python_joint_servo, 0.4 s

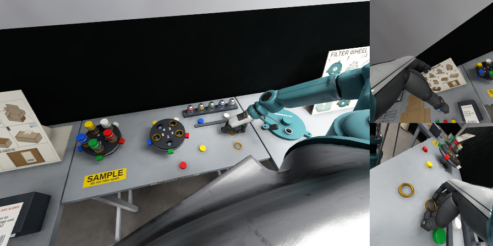R joints 75 85 -121 95 147 -29 -103, 304 -425 -1, 0 0 -100, 49 87 0, 24, tips 16 20 107, 16 73 108, 6 44 74. L joints 108 58 -50 97 80 -112 33, 446 351 528, 0 0 -100, -100 0 0, 96, tips 15 12 123, 21 -106 124, 4 -106 125. Torso joints 391. Base. Head -31 54. Camera 105 -38 588, 51 -31 -81, -52 -85 0
right.servo_j([1.306, 1.481, -2.118, 1.652, 2.572, -0.499, -1.794])
right.gripper.move(0.024)
right.move_thumb(0.016, 0.020, 0.107)
right.move_index(0.016, 0.073, 0.108)
right.move_middle(0.006, 0.044, 0.074)
left.servo_j([1.891, 1.006, -0.865, 1.687, 1.396, -1.954, 0.574])
left.gripper.move(0.096)
left.move_thumb(0.015, 0.012, 0.123)
left.move_index(0.021, -0.106, 0.124)
left.move_middle(0.004, -0.106, 0.125)
torso.move(0.391)
base.move(0.000, 0.000, 0.000)
head.move(-0.546, 0.939)

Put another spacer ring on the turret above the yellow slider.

right.servo_j([1.294, 1.473, -2.117, 1.645, 2.590, -0.492, -1.814])
right.gripper.move(0.018)
right.move_thumb(0.017, 0.022, 0.107)
right.move_index(0.017, 0.067, 0.108)
right.move_middle(0.007, 0.044, 0.074)
head.move(-0.543, 0.938)
